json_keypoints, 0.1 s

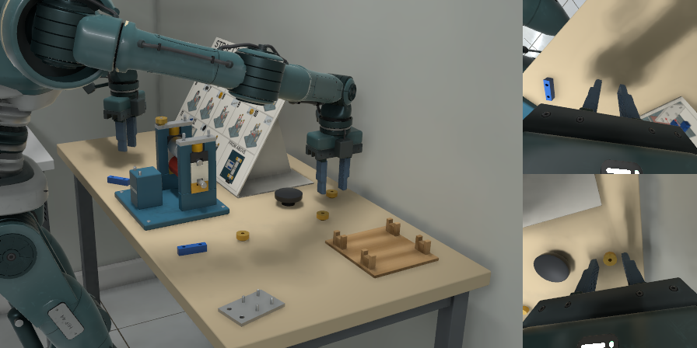R 593 -192 27, 0 0 -100, 100 -1 0, 42. L 275 206 49, -1 0 -100, 77 64 -1, 30. Base. Camera -207 -1340 576, 45 82 -35, 88 -48 1
{"right": {"points": [592.5, -192.3, 146.5, 561.6, -191.8, 26.5, 623.7, -192.3, 26.6]}, "left": {"points": [276.2, 206.6, 168.7, 294.7, 222.2, 48.6, 256.3, 190.5, 48.8]}, "base": [0.0, 0.0, 0.000]}

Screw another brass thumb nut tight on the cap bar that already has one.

{"right": {"points": [592.9, -191.9, 135.5, 575.1, -192.0, 15.5, 610.3, -192.0, 15.5]}, "left": {"points": [276.2, 207.0, 168.8, 294.8, 222.6, 48.7, 256.4, 190.8, 49.0]}, "base": [-0.1, 0.0, 0.000]}
